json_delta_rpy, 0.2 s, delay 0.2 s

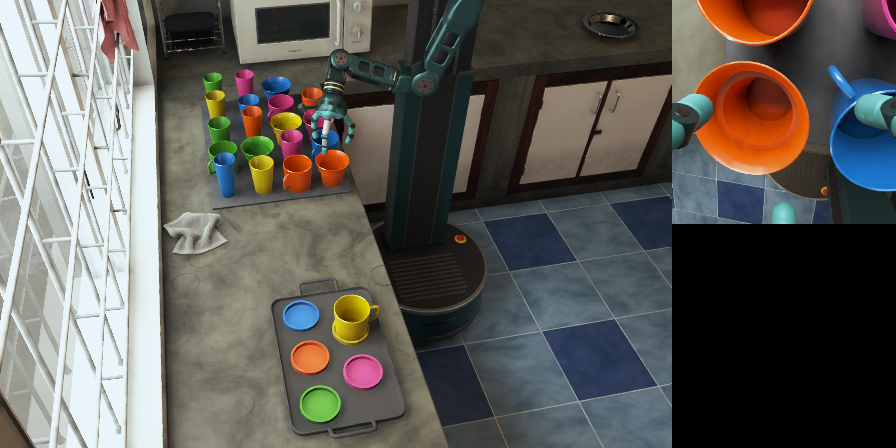R 71 -395 138, 16 -7 -98, -89 42 -17, 102, tips 0 -59 152, 51 30 152, -51 29 152. Base. Camera 1695 -731 1375, -70 16 -69, 20 98 1

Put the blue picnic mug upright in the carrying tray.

{"base": {"forward": -23.8, "left": 0.0, "turn_left": -0.1}}
